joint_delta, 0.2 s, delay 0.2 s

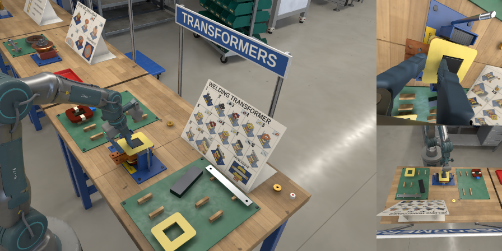R joints -24 8 118 -7 41 116, 477 172 94, 23 1 -97, 97 5 23, 29. Torso joints 35. Base. Camera 124 -666 929, 48 61 -63, 81 -59 4

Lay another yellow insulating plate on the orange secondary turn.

R500500499500501500513 B500500500
